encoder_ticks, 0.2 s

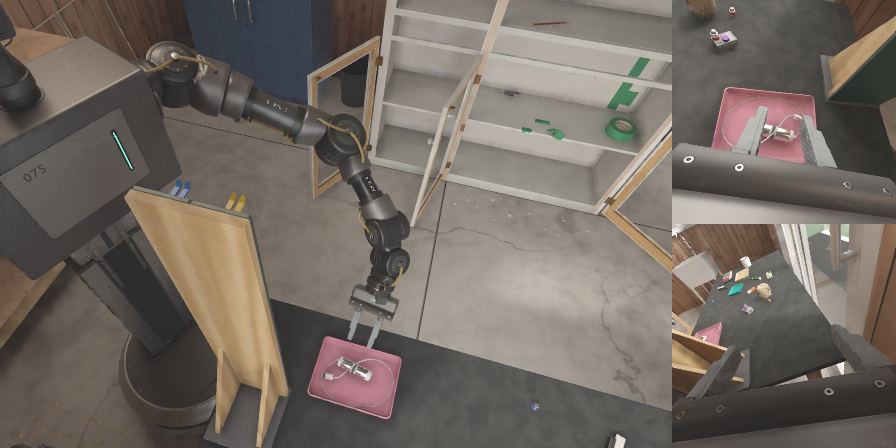R joints -37 38 17 125 -20 -12 -132, 405 -391 274, 89 28 -36, 26 -96 -11, 110. L joints 62 36 -94 60 -29 31 -138, 619 218 166, 19 -74 -64, -97 -24 0, 40. Torso joints 871. Base. Camera 791 -145 1171, -35 48 -81, 79 61 3
1629,2484,2241,3474,1820,1914,545,110,2755,2461,975,2727,1719,2400,481,40,871,0,0,2048

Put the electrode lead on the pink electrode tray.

1629,2484,2241,3473,1820,1914,546,110,2777,2485,974,2735,1701,2425,484,40,871,0,0,2048
